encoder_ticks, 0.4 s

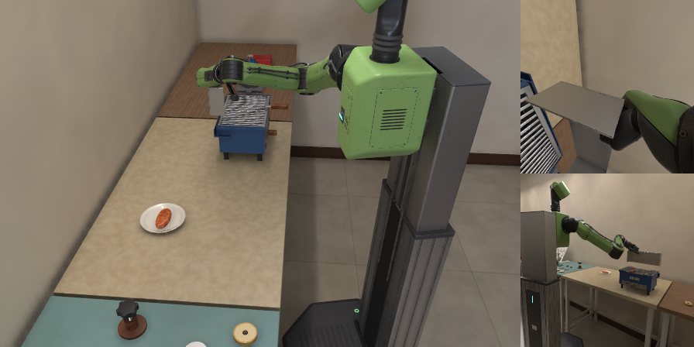R joints 7 59 115 -93 -6, 446 -563 286, -20 -86 -47, 98 -19 -9, 0, tips 16 40 123, 17 53 123, 7 45 62, -10 43 56. Torso joints 787. Base. Camera 451 959 945, -9 -81 -57, -99 12 -1
2130,2722,3351,991,1980,0,16,40,123,17,53,123,7,45,62,-10,43,56,787,0,0,2048

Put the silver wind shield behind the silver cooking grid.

2134,2726,3358,981,1976,0,13,59,115,21,34,114,7,45,62,-10,43,56,753,0,0,2048
